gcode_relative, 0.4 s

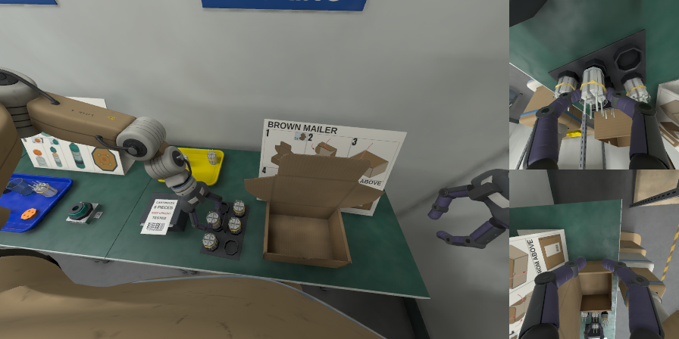R 293 -331 247, 0 0 -100, -100 0 0, 24, tips 0 -21 146, 0 20 147. L 267 184 68, -15 -38 -91, 94 -35 0, 29, tips 0 23 145, 0 -23 146. Base. Head 12 52. Camera 92 15 590, 60 13 -79, 21 -98 0

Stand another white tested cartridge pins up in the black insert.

T1 G91 G1 X0.0 Y0.0 Z0.0 A0.0 B0.0 C0.0 S24.5
T2 G91 G1 X1.2 Y-0.3 Z0.7 A0.0 B0.0 C0.0 S14.3
